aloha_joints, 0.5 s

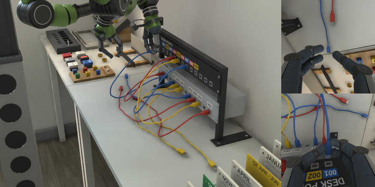R joints -50 31 59 -25 -110 -46, 463 180 1005, 5 15 -99, -5 99 15, 7, tips 0 -12 144, 12 11 146, -12 12 146. L joints 23 -15 107 -21 -103 -51, 355 354 946, 31 -5 -95, -84 46 -29, 18, tips 0 18 145, 12 -17 146, -12 -17 146. Torso joints 834. Base. Camera -114 -1194 1527, 32 84 -43, 93 -37 -3
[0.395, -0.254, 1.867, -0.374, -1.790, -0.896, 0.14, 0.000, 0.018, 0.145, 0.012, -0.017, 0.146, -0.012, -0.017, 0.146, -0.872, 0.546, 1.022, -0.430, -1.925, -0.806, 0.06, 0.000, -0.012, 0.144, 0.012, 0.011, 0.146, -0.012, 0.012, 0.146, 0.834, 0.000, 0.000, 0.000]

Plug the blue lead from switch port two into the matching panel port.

[0.395, -0.254, 1.866, -0.374, -1.789, -0.896, 0.14, 0.000, 0.018, 0.145, 0.012, -0.017, 0.146, -0.012, -0.018, 0.147, -0.857, 0.546, 1.021, -0.478, -1.858, -0.869, 0.00, 0.000, 0.004, 0.136, 0.012, -0.001, 0.140, -0.012, -0.003, 0.140, 0.834, 0.000, 0.000, 0.000]
